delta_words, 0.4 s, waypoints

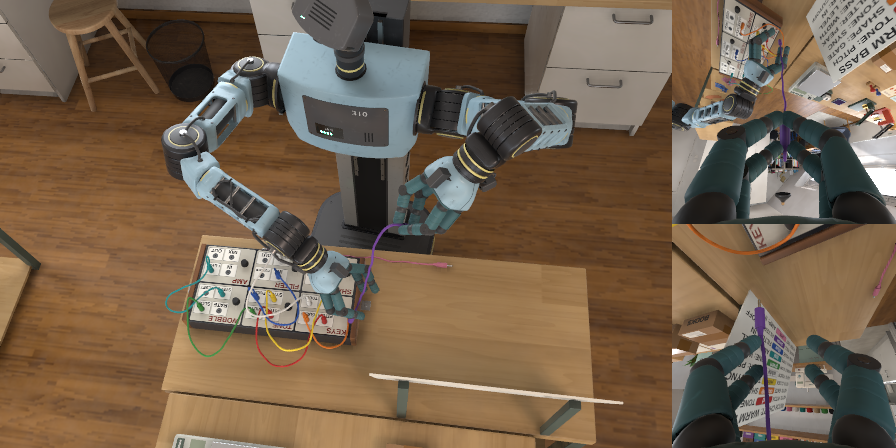R -40 1176 470, 59 74 -32, 47 1 88, 46, tips 19 -31 131, 19 31 131, -19 31 131, -19 -31 131. L 52 877 480, -62 75 -25, 37 0 -93, 0, tips 19 4 131, 19 -7 131, -19 -8 130, -19 11 131. Base. Camera 1383, -7 87 48, 100 8 0

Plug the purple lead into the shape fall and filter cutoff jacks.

R right 1 open 1t500499500i500500500m500499500r500501500 L up 24 tipaway 0t500492496i500513494m500511494r500488495 B500500500
